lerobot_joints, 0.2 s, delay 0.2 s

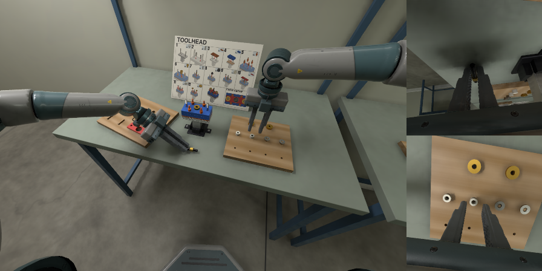R joints 102 38 -108 106 -84 77 -100, 587 -190 925, 0 0 -100, -23 -97 0, 30. L joints 86 47 -109 105 -51 43 -71, 530 92 867, -17 -71 -68, 97 -23 0, 12. Torso joints 679. Base. Head 2 49. Camera 134 3 1400, 65 2 -76, 3 -100 0
{"right_j1.pos": 101.9, "right_j2.pos": 37.9, "right_j3.pos": -108.2, "right_j4.pos": 106.4, "right_j5.pos": -84.0, "right_j6.pos": 77.2, "right_j7.pos": -100.2, "right_grip.pos": 24, "left_j1.pos": 86.4, "left_j2.pos": 47.1, "left_j3.pos": -108.6, "left_j4.pos": 105.0, "left_j5.pos": -50.6, "left_j6.pos": 43.0, "left_j7.pos": -71.5, "left_grip.pos": 10, "t1.pos": 678.6, "forward.pos": 0.0, "left.pos": 0.0, "turn_left.pos": 0.0, "pan.pos": 1.9, "tilt.pos": 49.0}

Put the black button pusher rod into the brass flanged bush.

{"right_j1.pos": 101.9, "right_j2.pos": 37.9, "right_j3.pos": -108.2, "right_j4.pos": 106.4, "right_j5.pos": -84.0, "right_j6.pos": 77.2, "right_j7.pos": -100.2, "right_grip.pos": 24, "left_j1.pos": 86.3, "left_j2.pos": 46.9, "left_j3.pos": -108.5, "left_j4.pos": 104.9, "left_j5.pos": -50.5, "left_j6.pos": 43.4, "left_j7.pos": -71.8, "left_grip.pos": 0, "t1.pos": 678.4, "forward.pos": 0.0, "left.pos": 0.0, "turn_left.pos": 0.0, "pan.pos": 1.9, "tilt.pos": 49.0}
